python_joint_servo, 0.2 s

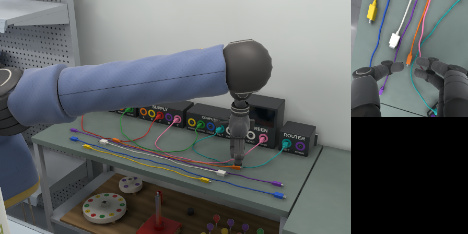R joints 111 57 -123 101 -72 8 97, 741 -471 38, 1 1 -100, 82 58 1, 23, tips 0 -24 158, 15 22 160, -15 22 160. Torso joints 675. Base. Camera -395 -1182 824, 68 60 -42, 65 -76 -2
arm.servo_j([1.937, 0.995, -2.150, 1.764, -1.263, 0.137, 1.689])
arm.gripper.move(0.023)
arm.move_thumb(0.000, -0.024, 0.158)
arm.move_index(0.015, 0.022, 0.160)
arm.move_middle(-0.015, 0.022, 0.160)
torso.move(0.675)
base.move(0.000, 0.000, 0.000)

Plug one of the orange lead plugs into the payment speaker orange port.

arm.servo_j([1.918, 1.000, -2.140, 1.782, -1.253, 0.113, 1.779])
arm.move_thumb(0.000, -0.024, 0.159)
arm.move_index(0.015, 0.023, 0.160)
